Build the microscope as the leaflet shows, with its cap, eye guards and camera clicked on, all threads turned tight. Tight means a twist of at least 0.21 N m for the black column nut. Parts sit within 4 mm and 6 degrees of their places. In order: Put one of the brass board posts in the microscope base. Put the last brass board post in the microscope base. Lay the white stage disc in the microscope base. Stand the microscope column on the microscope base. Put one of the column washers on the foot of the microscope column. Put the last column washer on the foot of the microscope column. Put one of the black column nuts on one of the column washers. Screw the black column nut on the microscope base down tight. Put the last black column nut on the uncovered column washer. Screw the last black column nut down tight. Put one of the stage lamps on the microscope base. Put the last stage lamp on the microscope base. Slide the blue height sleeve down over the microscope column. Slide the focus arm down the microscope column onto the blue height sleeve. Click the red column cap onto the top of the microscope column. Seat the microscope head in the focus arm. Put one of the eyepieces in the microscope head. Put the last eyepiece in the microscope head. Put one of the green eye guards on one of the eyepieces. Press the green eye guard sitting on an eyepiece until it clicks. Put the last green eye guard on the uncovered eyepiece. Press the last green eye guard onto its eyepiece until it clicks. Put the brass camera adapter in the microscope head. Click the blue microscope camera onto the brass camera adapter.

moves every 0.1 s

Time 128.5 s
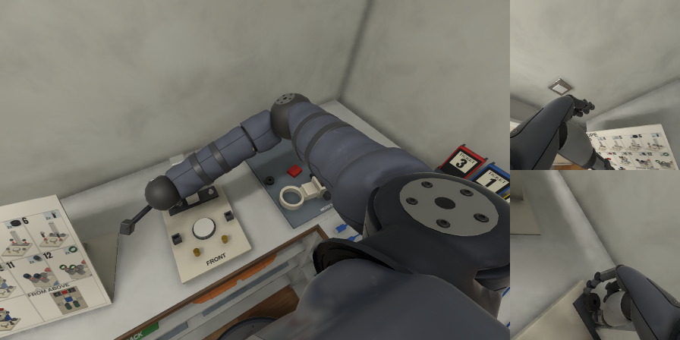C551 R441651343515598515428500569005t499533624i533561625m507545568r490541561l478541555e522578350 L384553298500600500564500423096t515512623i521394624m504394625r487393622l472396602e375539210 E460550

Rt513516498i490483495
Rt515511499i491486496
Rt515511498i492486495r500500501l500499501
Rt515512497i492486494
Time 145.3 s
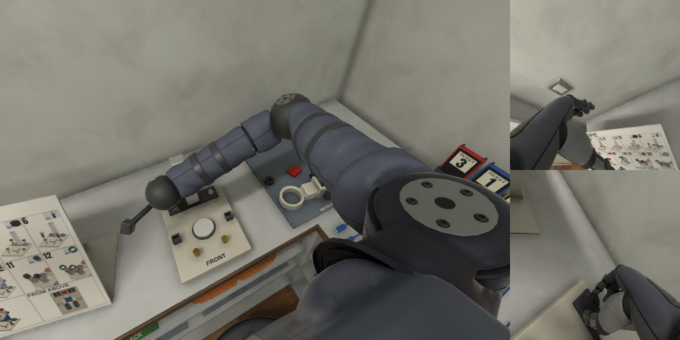C551 R441651343515598515428500569017t516525624i514570626m507545570r490541563l478540556e522578350 L383553298500600500564500423096t515512623i521394624m504394625r487393622l472396602e375539210 E460550

Rt498497500i503502500
Rt490500500i510500500
Rt484505500i516495500
Rt484508500i516492500
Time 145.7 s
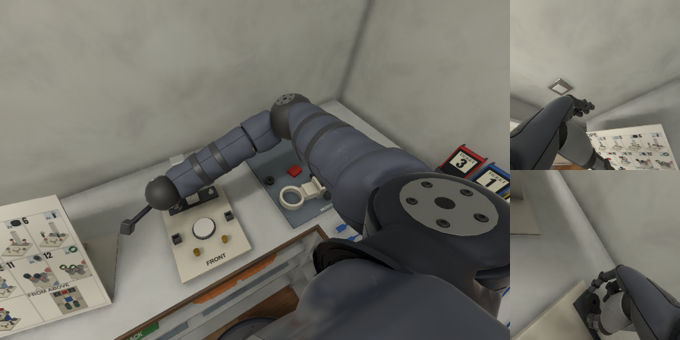C551 R441651343515598515428500569016t504526625i528569626m507545570r490541563l478540556e522578350 L384553298500600500564500423096t515512623i521394624m504394625r487393622l472396602e375539210 E460550

Rt491509499i508491499
Rt502512499i498488498
Rt511516498i491484495
Rt514517497i491483494
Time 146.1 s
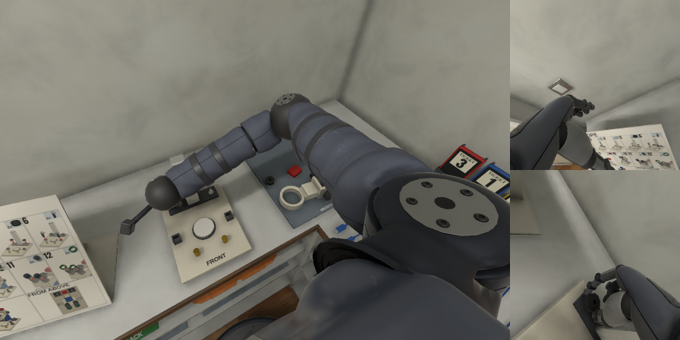C551 R441651343515598515428500569004t500534624i531561626m507545570r490541563l478540556e522578350 L384553298500600500564500423096t515512623i521394624m504394625r487393622l472396602e375539210 E460550

Rt516511499i492487496
Rt516511498i492487495
Ri491486494
Rt514514496i491485494
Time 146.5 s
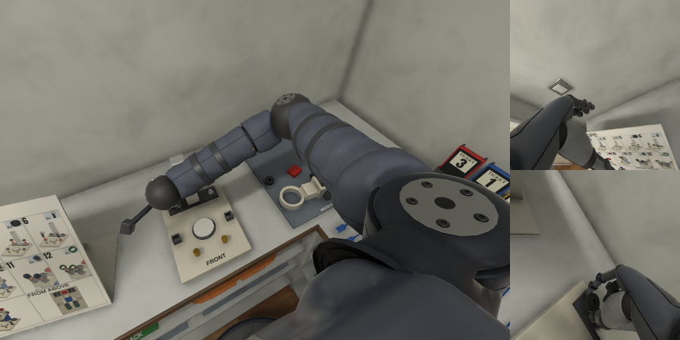C551 R441651343514598515428500569009t505531625i528564626m507545570r490541563l478540556e522578350 L384553298500600500564500423096t515512623i521394624m504394625r487393622l472396602e375539210 E460550

Rt514515495i491485494
Rt514517494
Rt513518493i494482493
Rt512519493
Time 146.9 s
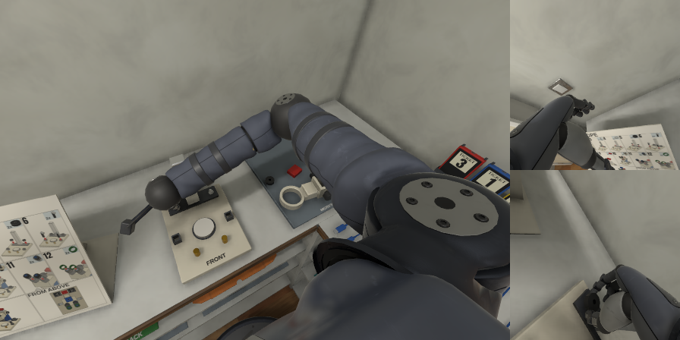C551 R441651343515598515427500569013t513528624i518568626m507545570r490541563l478540556e522578350 L384553298500600500564500423096t515512623i521394624m504394625r487393622l472396602e375539210 E460550

Ri498480494
Rt503498500i498501500
Rt501495500i499504500
Rt499495500i501504499
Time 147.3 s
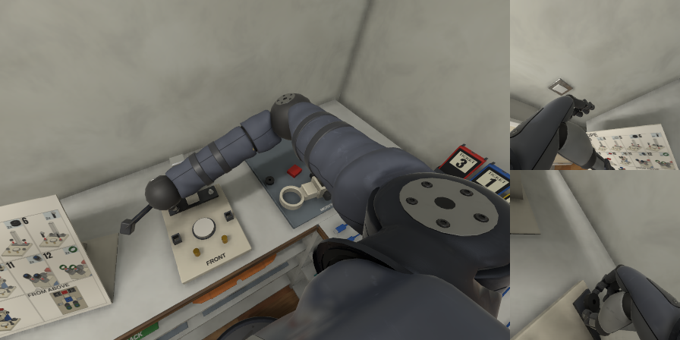C551 R441651343515598515428500569018t517525624i514570626m507545570r490541563l478540556e522578350 L384553298500600500564500423096t515512623i521394624m504394625r487393622l472396602e375539210 E460550

Rt492498500i507502500
Rt486502500i514498500
Rt482507500i516493500
Rt488509500i512491500
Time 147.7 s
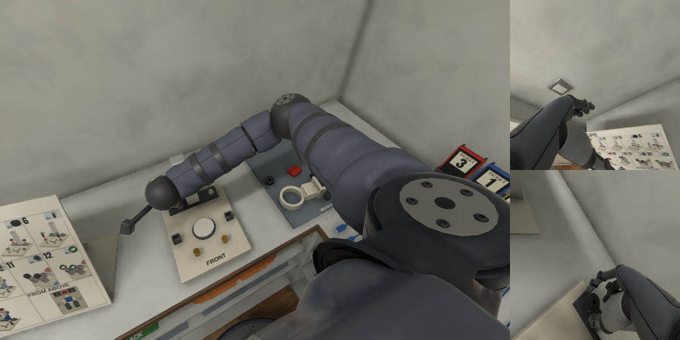C551 R441651343515598515428500569014t500527624i531567626m507545570r490541563l478540556e522578350 L384553298500600500564500423096t515512623i521394624m504394625r487393622l472396602e375539210 E460550

Rt498511500i503490499
Rt508515499i494486497
Rt513517497i490483494
Rt515512498i491486495
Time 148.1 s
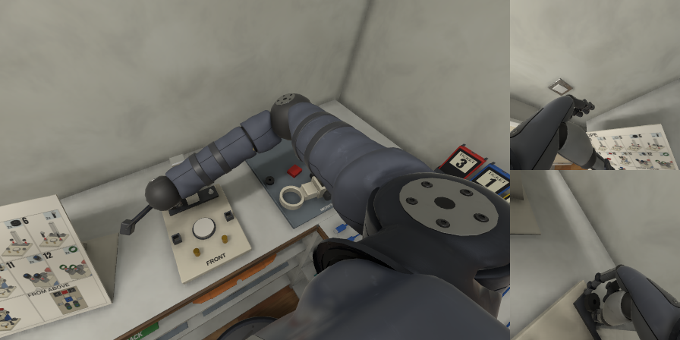C551 R441651343515598515428500569005t500534624i531562626m507545570r490541563l478540556e522578350 L384553298500600500564500423096t515512623i521394624m504394625r487393622l472396602e375539210 E460550

Rt516511498
Ri492486494
Rt515514496i492485494
Rt514516495i491485494
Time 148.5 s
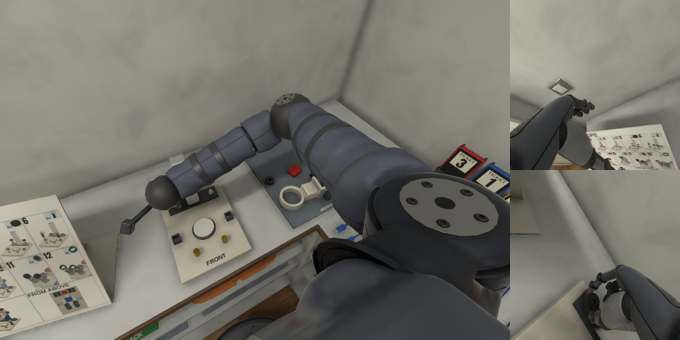C551 R441651344515598515428500569010t507530625i527565626m507545570r490541563l478540556e522578350 L384553298500600500564500423096t515512623i521394624m504394625r487393622l472396602e375539210 E460550

Rt514517494
Rt513518493i494482493
Ri495481493
Rt510519494i497481494
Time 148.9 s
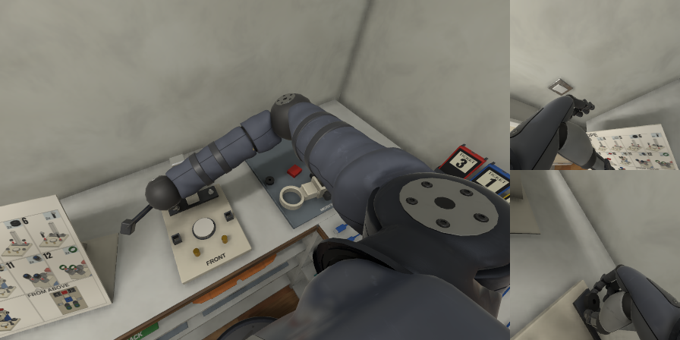C551 R441652343515598515428500569013t516528624i516568626m507545570r490541563l478540556e522578350 L384553298500600500564500423096t515512623i521394624m504394625r487393622l472396602e375539210 E460550

Rt503499500i496500500
Rt501496500i499503500
Rt500495500i499504500
Rt496497500i504502500
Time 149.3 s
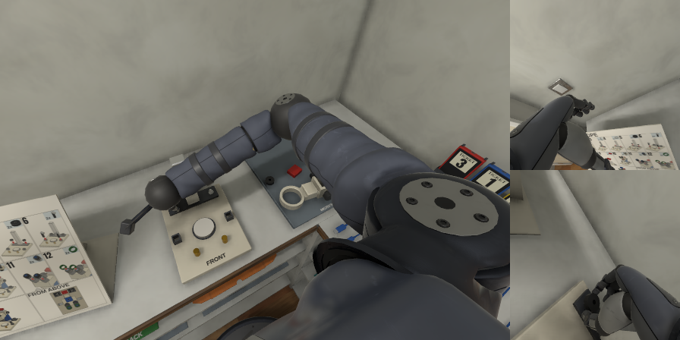C551 R441651343515598515428500569019t517524624i515571626m507545570r490541563l478540556e522578350 L384553298500600500564500423096t515512623i521394624m504394625r487393622l472396602e375539210 E460550

Rt488500500i511499500
Rt483505500i516495500
Rt484508499i515492499
Rt494510500i507491499
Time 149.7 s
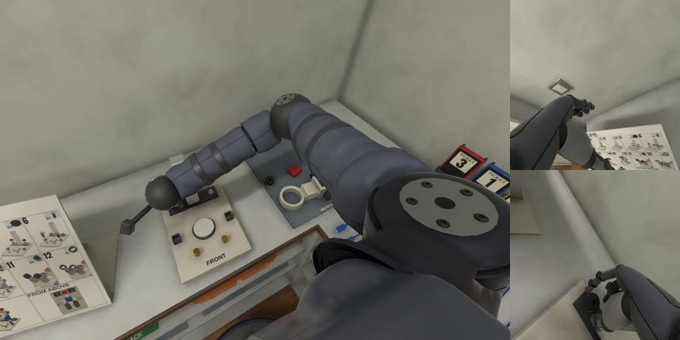C551 R441651343515598515428500569011t498529624i533565626m507545570r490541563l478540556e522578350 L384553298500600500564500423096t515512623i521394624m504394625r487393622l472396602e375539210 E460550

Rt505513499i497487497
Rt512517498i491484495
Rt516512499i491486496
hold
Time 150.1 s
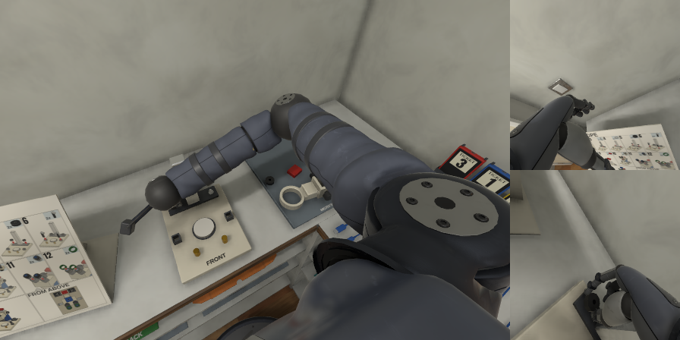C551 R441651343514598515428500569006t502533625i531562626m507545570r490541563l478540556e522578350 L384553298500600500564500423096t515512623i521394624m504394625r487393622l472396602e375539210 E460550

Rt515512498i492486495
R500501500t514513496i491485494
Rt514514495
Rt515516494i492484493
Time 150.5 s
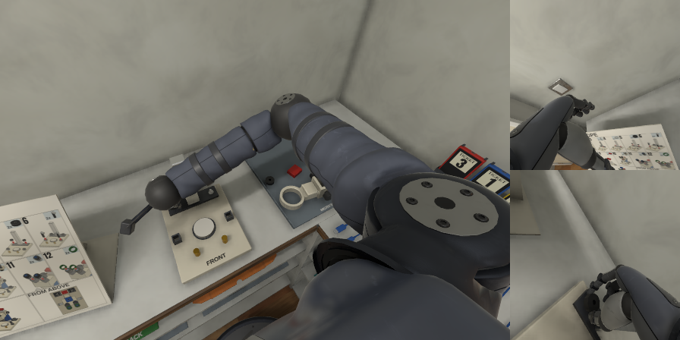C551 R441651344515598515427500569011t506529624i525565626m507545570r490541563l478540556e522578350 L384553298500600500564500423096t515512623i521394624m504394625r487393622l472396602e375539210 E460550

Rt515517494i493483493
Rt514518494
Rt512519494i497481494
Rt505500500i496500500
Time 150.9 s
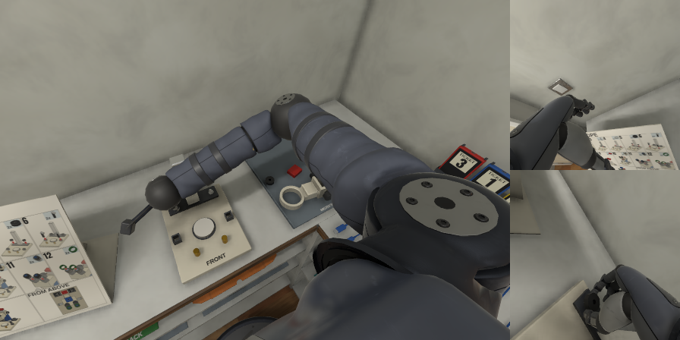C551 R441652343515598515428500569014t516527624i517568626m507545570r490541563l478540556e522578350 L384553298500600500564500423096t515512623i521394624m504394625r487393622l472396602e375539210 E460550

Rt503498500i497502500
Rt501496499i498504499
Rt498497499i501503499
Rt491499500i508501500
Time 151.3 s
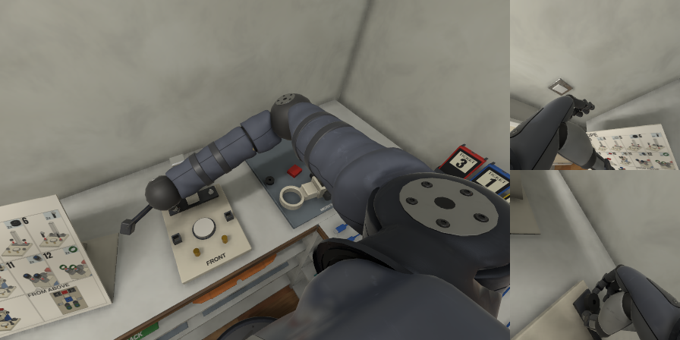C551 R441652343515598515428500569020t516524624i516572625m507545570r490541563l478540556e522578350 L384553298500600500564500423096t515512623i521394624m504394625r487393622l472396602e375539210 E460550

Rt484503500i514496500
Rt483508500i516492500
Rt489509500i510491500
Rt500512500i501489499
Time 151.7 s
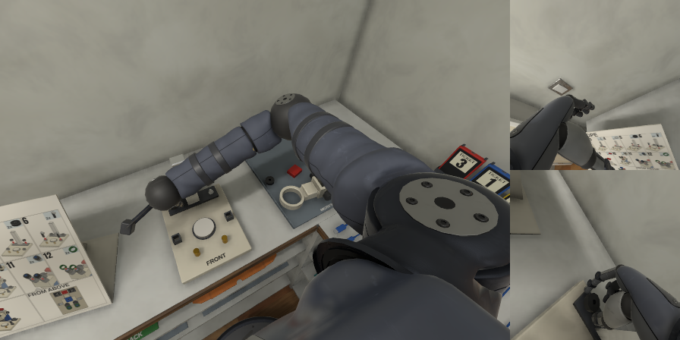C551 R441652343515598515428500569008t498531624i533563626m507545570r490541563l478540556e522578350 L384553298500600500564500423096t515512623i521394624m504394625r487393622l472396602e375539210 E460550

Rt510515498i493485496
Rt514517497i490483494
Rt516511498i492486495
Ri492486495
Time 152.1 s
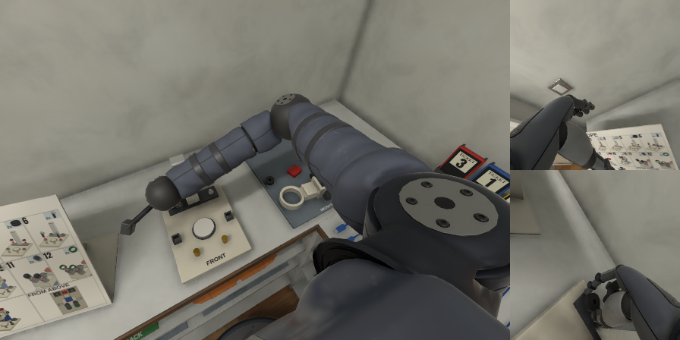C551 R441652344515598515428500569006t502532624i531562626m507545570r490541563l478540556e522578350 L384553298500600500564500423096t515512623i521394624m504394625r487393622l472396602e375539210 E460550

Rt515512497i491486494
Rt515514496i491485494
Rt514515495i491484494
Rt513517494
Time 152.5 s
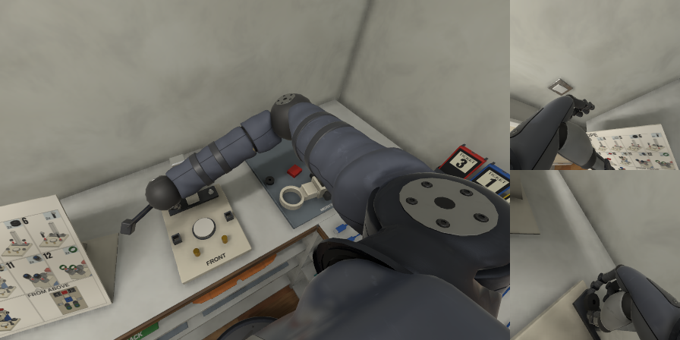C551 R441652344515598515428500569012t509528625i523566626m507545570r490541563l478540556e522578350 L384553298500600500564500423096t515512623i521394624m504394625r487393622l472396602e375539210 E460550

Rt512518494i494482494
Rt511519493i496481493
hold
Rt503499499i497501499
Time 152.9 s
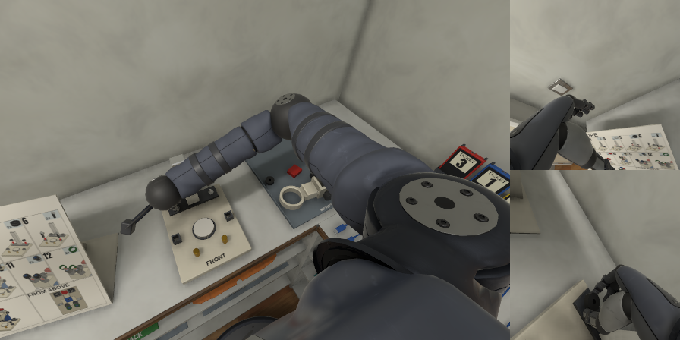C551 R441652343515598515428500569013t517528624i515568626m507545570r490541563l478540556e522578350 L384553298500600500564500423096t515512623i521394624m504394625r487393622l472396602e375539210 E460550

Rt501495500i498504500
Rt500495500i500504500
Rt494497500i505502500
Rt487501500i513498500
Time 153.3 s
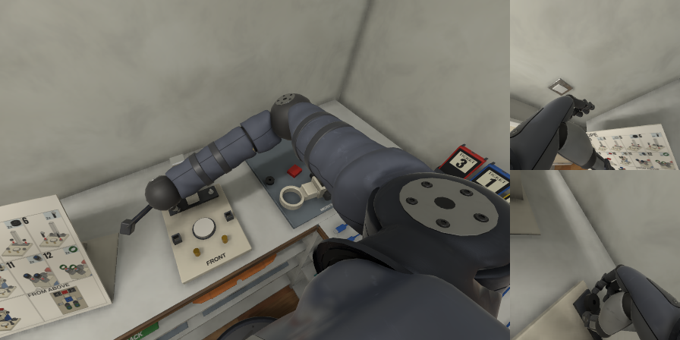C551 R441651343515598515428500569020t513523624i518572626m507545570r490541563l478540556e522578350 L384553298500600500564500423096t515512623i521394624m504394625r487393622l472396602e375539210 E460550

Rt482506500i516494500
Rt486509500i514492500
Rt496511500i505491499
Rt507514499i495486497
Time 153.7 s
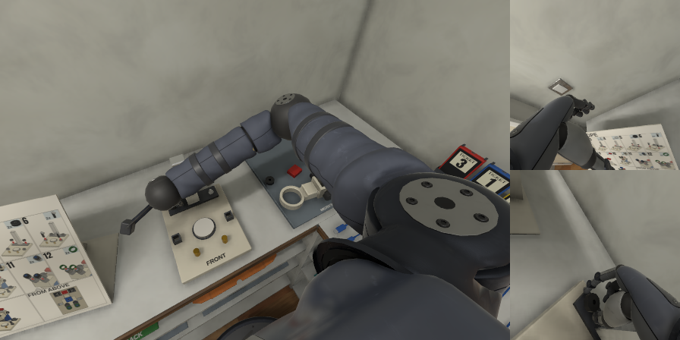C551 R441652343515598515428500569006t499533624i533562626m507545570r490541563l478540556e522578350 L384553298500600500564500423096t515512623i521394624m504394625r487393622l472396602e375539210 E460550

Rt513517498i490483495
Rt515512499
Rt515511498i492486495
Rt515512497i492486494
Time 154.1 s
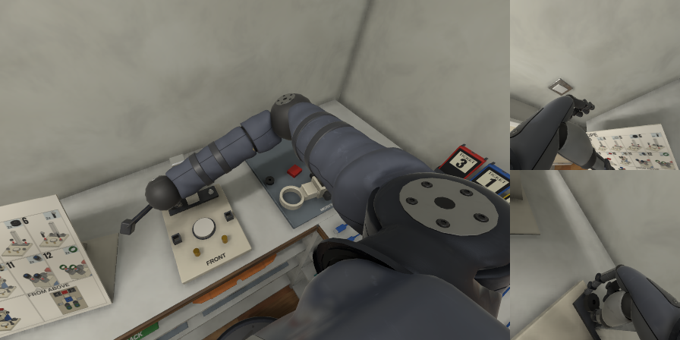C551 R441651344514598516428500569007t503532625i530562626m507545570r490541563l478540556e522578350 L384553298500600500564500423096t515512623i521394624m504394625r487393622l472396602e375539210 E460550

Rt515513496i491486494
Rt515514495i491485493
Rt515516495i492484494
Rt514517494i493483494
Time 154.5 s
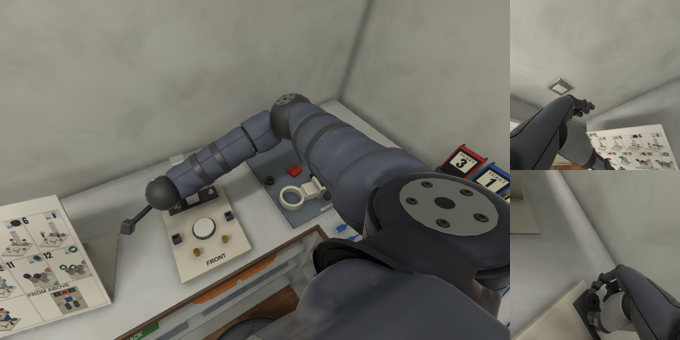C551 R441652344515598515427500569012t509528624i522566626m507545570r490541563l478540556e522578350 L384553298500600500564500423096t515512623i521394624m504394625r487393622l472396602e375539210 E460550

Rt513519494
Ri497481494
Rt505500500i496500500
Rt504497500i498503500
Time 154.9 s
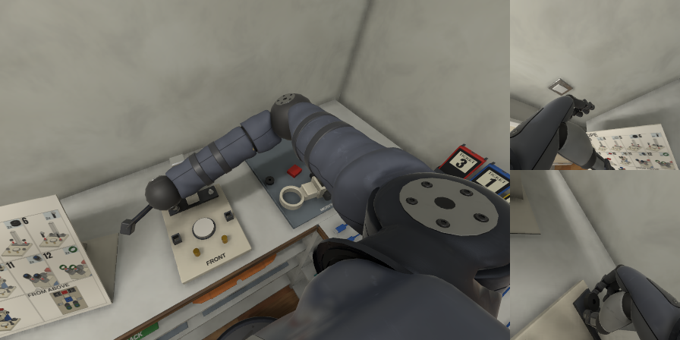C551 R441652343515598515427500569016t516526625i515569626m507545570r490541563l478540556e522578350 L384553298500600500564500423096t515512623i521394624m504394625r487393622l472396602e375539210 E460550

Rt503496499i499504499
Rt498497499i503503499
Rt489500500i509500500
Rt483504500i515495500
